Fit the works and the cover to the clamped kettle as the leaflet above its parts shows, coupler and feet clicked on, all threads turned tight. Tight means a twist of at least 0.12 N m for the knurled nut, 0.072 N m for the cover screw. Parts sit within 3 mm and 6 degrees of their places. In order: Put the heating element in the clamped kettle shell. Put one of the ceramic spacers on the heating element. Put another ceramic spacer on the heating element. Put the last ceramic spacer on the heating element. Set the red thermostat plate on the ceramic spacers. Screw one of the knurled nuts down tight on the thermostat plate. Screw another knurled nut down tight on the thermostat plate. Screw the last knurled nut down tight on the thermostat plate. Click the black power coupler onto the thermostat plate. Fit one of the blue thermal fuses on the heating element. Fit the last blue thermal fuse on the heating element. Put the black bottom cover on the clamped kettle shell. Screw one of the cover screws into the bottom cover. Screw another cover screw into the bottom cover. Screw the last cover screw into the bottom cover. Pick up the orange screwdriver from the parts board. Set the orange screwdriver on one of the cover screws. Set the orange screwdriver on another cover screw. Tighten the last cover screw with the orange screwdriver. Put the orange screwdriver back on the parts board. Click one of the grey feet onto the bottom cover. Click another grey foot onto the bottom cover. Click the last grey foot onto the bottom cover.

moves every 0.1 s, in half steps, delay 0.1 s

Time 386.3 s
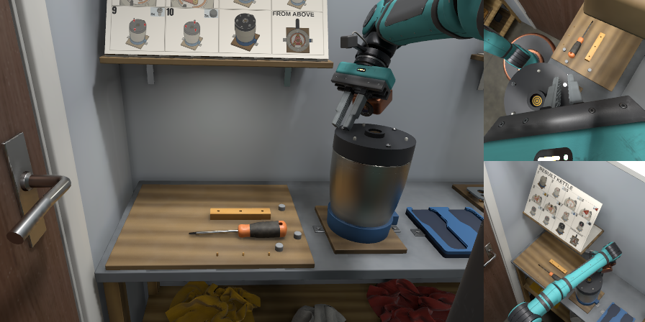C524 R555556418459582460429500571015

hold
R500498500500508500500
R499498501500544500500
R497498503500586500500
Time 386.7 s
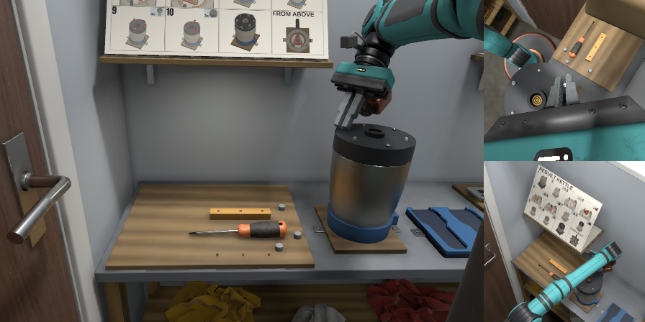C524 R555556418459582459429500571008

R496498504501620499500
R498498506501634498500
R499498506498636499500
R501498506498636500500
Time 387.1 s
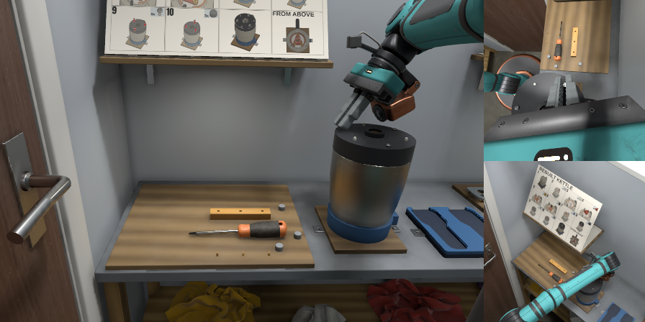C524 R555556419444582489479499598008

R502498504496632502500
R505498503496628501500
R505498502497618503500
R504498500498606501500
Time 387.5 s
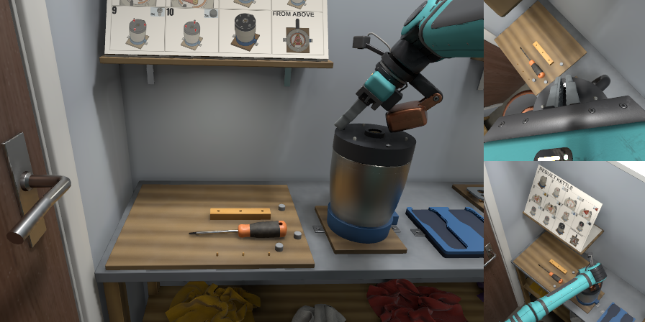C524 R555557421452582531553499585008

R504498499499594501500
R503498497499576502500
R502496497498558503510
R500496496498536504507
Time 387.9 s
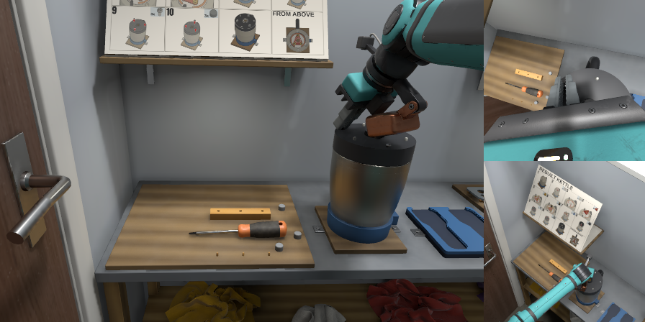C524 R556557421477582552590499543008

R500496496499516502500
R499500497500482500500
R497500497500450500500
R497500497500426500500
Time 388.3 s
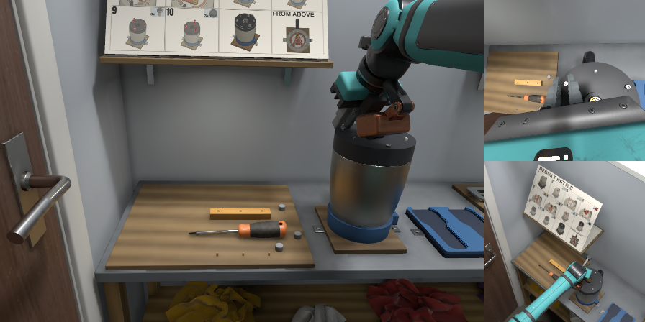C524 R556556421483582555595500530015

R494498498500410500500
R494498494500400500500
R494498495500388500500
R496498493501380501500
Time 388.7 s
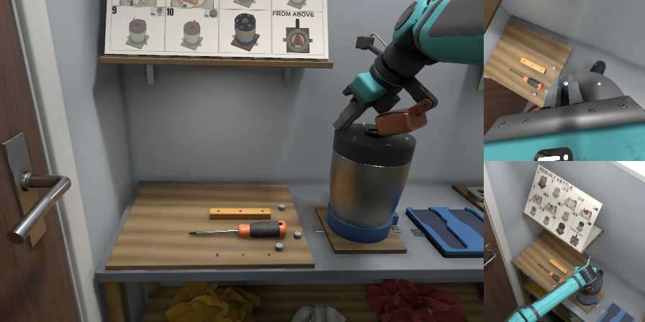C524 R555557420461582541571500570015

R497498492500374503500
R499498489498370501500
R499498490498368501500
R501498488500368500500
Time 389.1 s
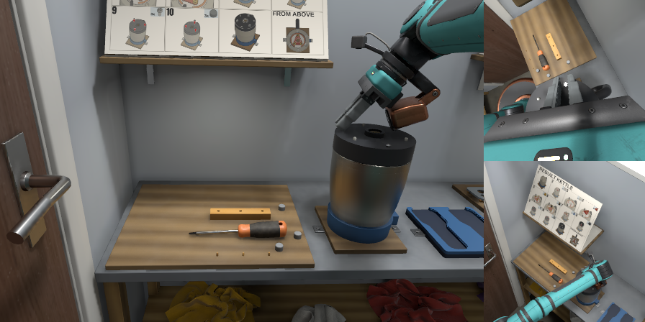C524 R555556420443582506510500600015

R501498490500380500500
R503498490498398499500
R501498494498426499485
R501498496497458501500
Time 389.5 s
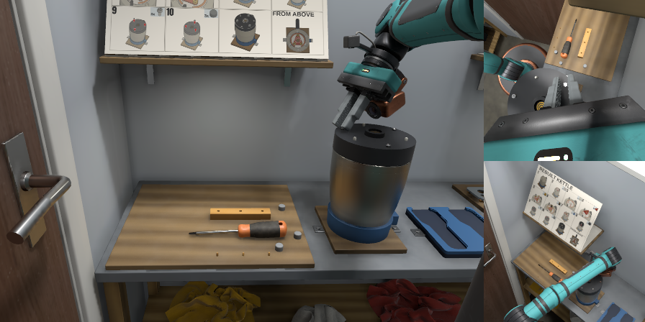C524 R555556418453582468443499582015

hold
hold
R499498499500524500500
R496498501501566499500
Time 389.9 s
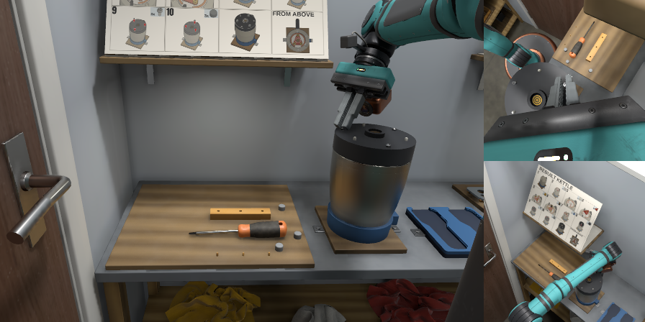C524 R555556418460582459429500570008

R496498504501606499500
R496498505501628498500
R499498506500636500500
R500498506498638499500
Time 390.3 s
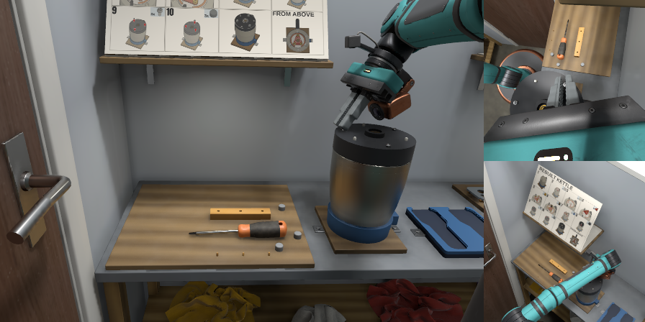C524 R555556419446582483469499595008

R501498506498636502500
R502498504498630500500
R505498503499622502500
R505498502498612501500
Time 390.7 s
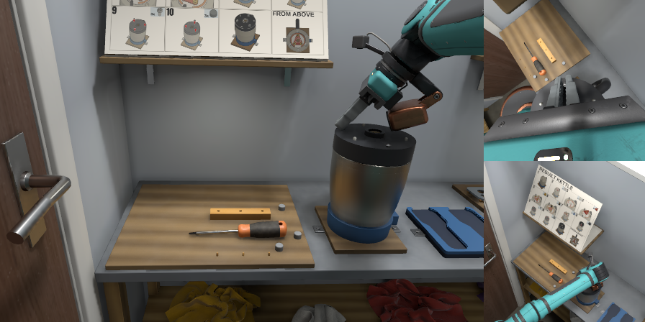C524 R555556420449582526545499589008

R504498499500602503500
R504498499499588501500
R502498497500568503500
R502498496498546504500
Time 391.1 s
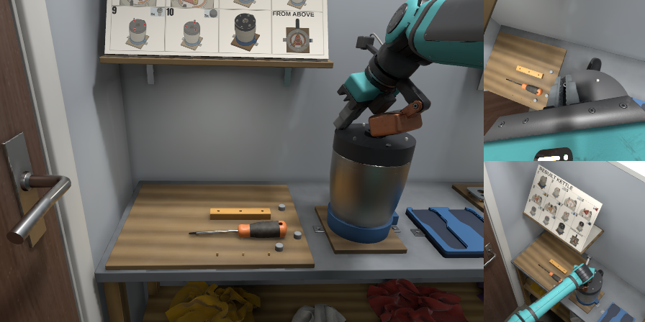C524 R556556421474582551588498547008

hold
R499498496499512502500
hold
hold
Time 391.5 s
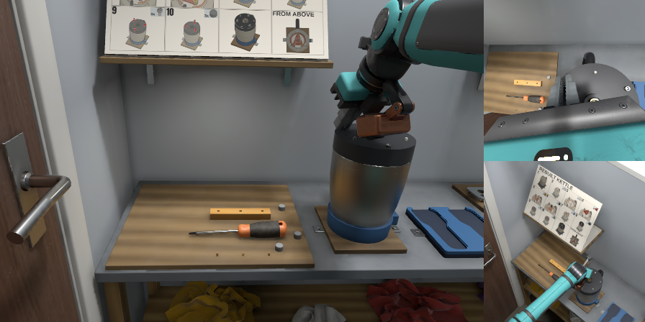C524 R556556422484582555596500529007

hold
R499498496500500500510
R499498496500500500508
R499496496500498500500
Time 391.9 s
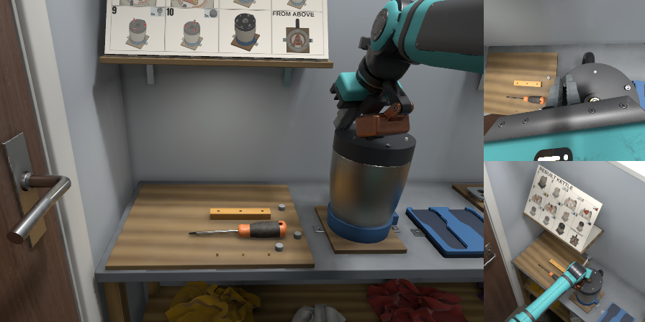C524 R556557421484582556596500528018

R499498498498478499500
R497498497498450499500
R495500496498426499500
R494500498499410502500
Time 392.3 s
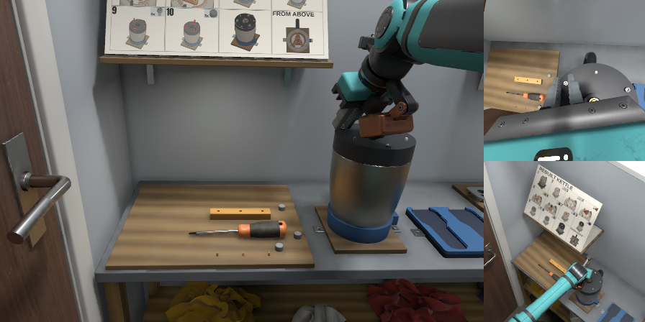C524 R556556421479582553593499538015

R494498494499400502500
R495498494502388501500
R496498493501380501500
R497498492501372502500
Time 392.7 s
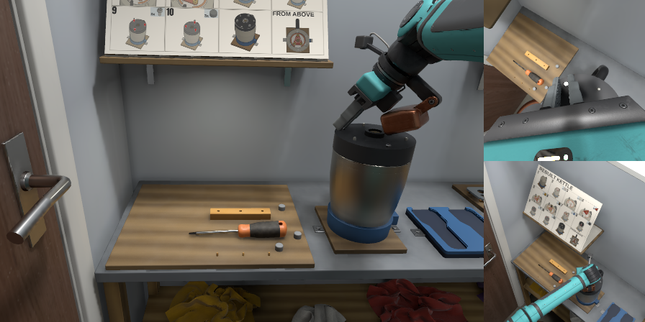C524 R555556420454582534560500580015

R497498490498370501500
R499498490498370501500
R501498488498370500500
R503498490500380500500
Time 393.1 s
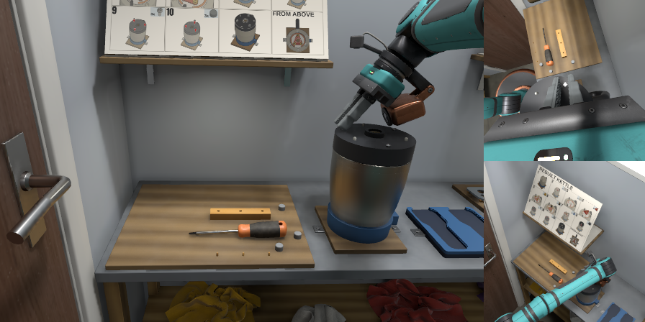C524 R555556419443582495491500600015

R503498490500396500500
R501498494500426500485
R501498496498458499500
hold
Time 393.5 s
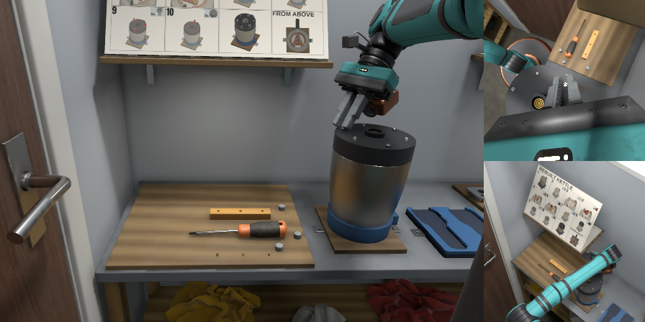C524 R555556418457582463434499576009

R500498497500496500500
R499498499500524500500
R496498501500566500500
R496498504500606500500
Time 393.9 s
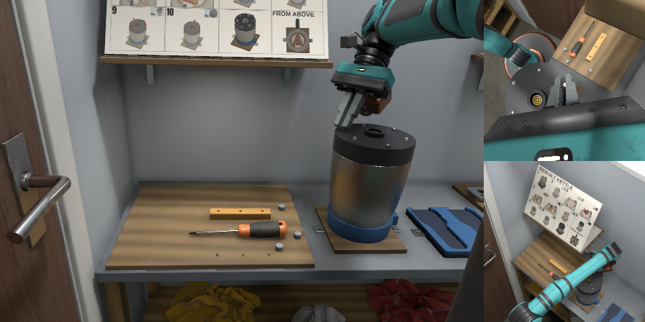C524 R555556418459582460430500572008

R496498505500628500500
R499498506500636500500
R500498506498636499500
R501498506498636500500
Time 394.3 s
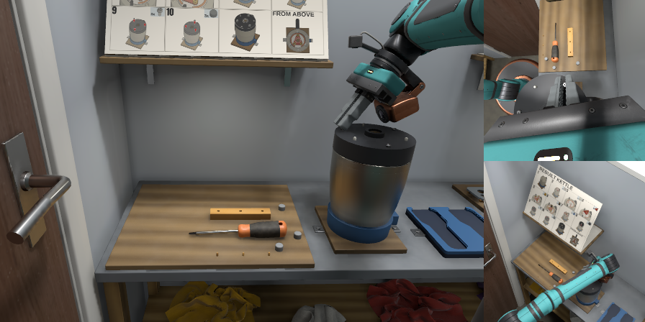C524 R555556419443582494488499599008

R502498504496630500500
R503498503498624501500
R504498500499612503500
R504498499500600503500
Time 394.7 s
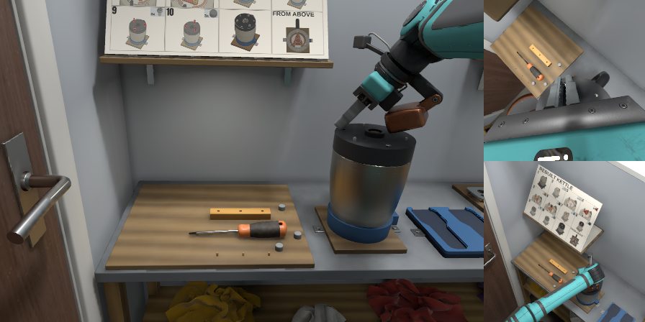C524 R555556421455582535560499580008

R504498498499586504500
R502498497498568503500
R502498496498548504510
R500498496499526502508
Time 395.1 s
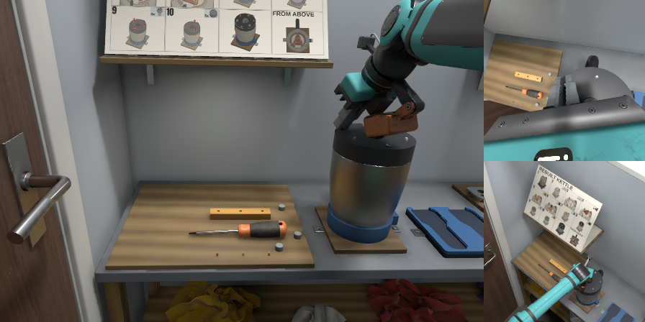C524 R556556421479582553592499539008

hold
hold
R498498499500490500500
R498498499500464500500
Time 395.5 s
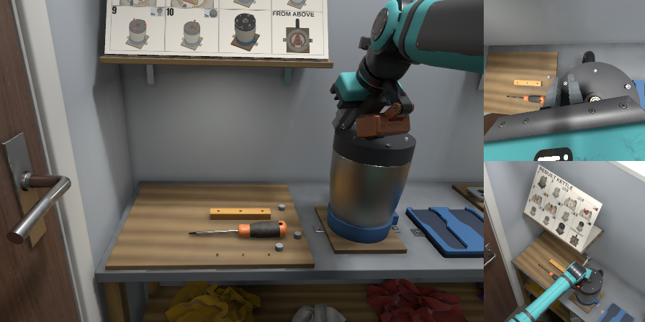C524 R556556421484582555596500528016

R497498497500438500500
R495498496500418500500
R494498495500404500500
R494498494500394500500
